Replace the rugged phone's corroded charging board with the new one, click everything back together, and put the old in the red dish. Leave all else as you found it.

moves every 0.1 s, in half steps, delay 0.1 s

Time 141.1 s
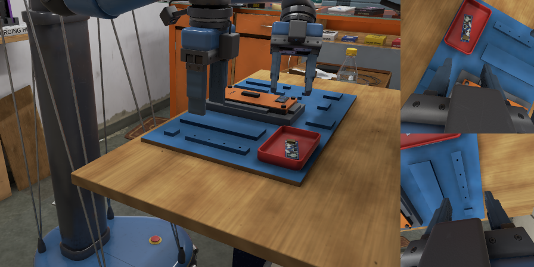C524 R504555400500600500451500413061e436511439 L545554427488582444402500520060e496507517

L512496606516488498500
L510498608520484498500
L510498610520484498500
L512498610520484498500
L512498606520486498500
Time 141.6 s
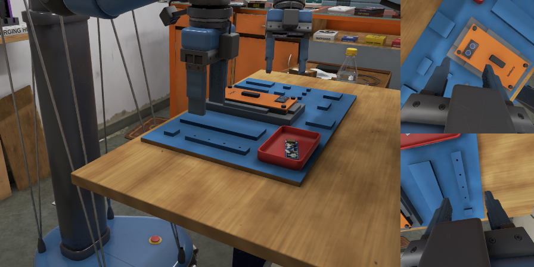C524 R504555400500600500451500413061e436511439 L548552457497591458400500506060e487512530

L508498584516488500500
L505500558512492500500
L501500530
L502500508
hold
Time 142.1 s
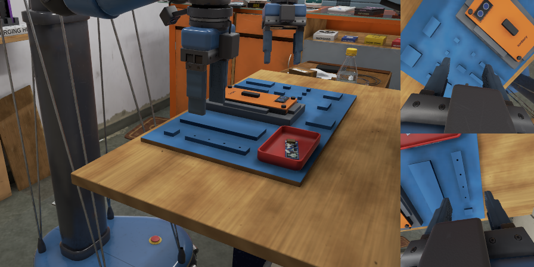C524 R504555400500600500451500413061e436511439 L549552470500594466400500500060e484513534

hold
hold
hold
hold
hold
